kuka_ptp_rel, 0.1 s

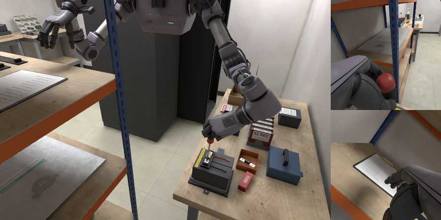R joints 38 23 123 -155 106 -170, 537 -223 543, 26 -2 -97, 96 5 26, 96, tips 15 -12 123, 26 105 124, 5 106 125, -16 106 122, -40 102 103. L joints 32 34 67 76 -104 -45, 493 396 274, -37 -30 -88, -61 79 0, 25, tips 16 -27 124, 22 -67 125, 5 -66 124, -12 -43 56, -28 -41 51. Torso joints 749. Base. Camera 1144 476 755, -79 -33 -52, -39 92 0

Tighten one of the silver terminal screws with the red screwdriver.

R: PTP_REL {A1 0.13, A2 -0.01, A3 -0.17, A4 -0.03, A5 -0.09, A6 -0.10}
L: PTP_REL {A1 0.27, A2 -0.14, A3 -0.29, A4 -0.19, A5 0.01, A6 -0.13}
L: GRIP(9.8)
